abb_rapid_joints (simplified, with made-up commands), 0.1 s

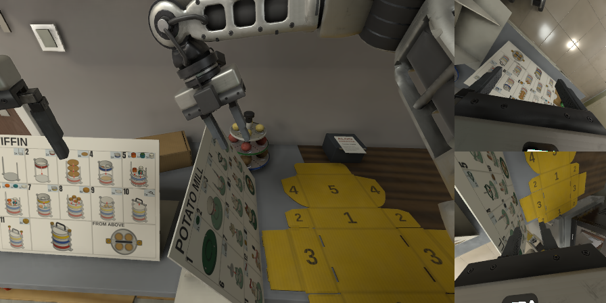R joints 122 26 -115 88 -60 108 83, 417 -191 310, -27 -35 -90, -43 -79 43, 37. L joints 122 34 -100 93 -63 97 -121, 434 138 353, 0 0 -100, 0 100 0, 110. Torso joints 451. Base. Head -25 36. Camera 119 -37 520, 73 -34 -59, -42 -91 0
T_ROB_R: MoveAbsJ [122.5,26.3,-115.4,88.1,-60.3,108.3,82.7], v10, fine, tool0;
T_ROB_R: g_MoveTo 37.1;
T_ROB_L: MoveAbsJ [122.0,33.9,-100.0,93.4,-63.2,96.8,-121.2], v10, fine, tool0;
T_ROB_L: g_MoveTo 110.0;
Set_torso [451.4];
Set_base [0.0,0.0,0.0];
Set_head [-25.1,36.0];

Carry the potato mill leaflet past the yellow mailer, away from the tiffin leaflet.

T_ROB_R: MoveAbsJ [123.5,14.1,-119.7,77.8,-57.0,108.1,79.9], v500, fine, tool0;
T_ROB_L: MoveAbsJ [122.0,33.9,-100.0,93.3,-63.2,96.8,-121.2], v10, fine, tool0;
Set_head [-25.0,35.9];
